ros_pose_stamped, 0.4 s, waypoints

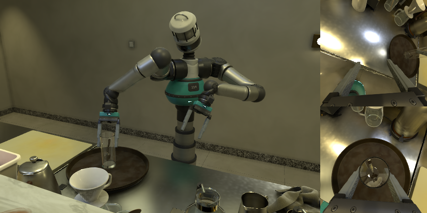R 275 -509 129, 45 -20 -87, -39 -92 1, 62. L 350 -148 162, 26 -54 -80, -28 -84 47, 77. Camera 1293 -671 629, -89 35 -31, 36 93 1
right_pose: {position: {x: 0.2747, y: -0.5094, z: 0.1292}, orientation: {x: 0.948, y: -0.190, z: 0.249, w: 0.056}}
right_gripper: {position: 0.0625}
left_pose: {position: {x: 0.3496, y: -0.1477, z: 0.1625}, orientation: {x: 0.944, y: -0.100, z: 0.166, w: 0.268}}
left_gripper: {position: 0.0775}

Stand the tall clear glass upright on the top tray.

right_pose: {position: {x: 0.2755, y: -0.5093, z: 0.1262}, orientation: {x: 0.948, y: -0.190, z: 0.249, w: 0.056}}
right_gripper: {position: 0.0565}
left_pose: {position: {x: 0.3491, y: -0.1479, z: 0.1627}, orientation: {x: 0.944, y: -0.100, z: 0.166, w: 0.268}}
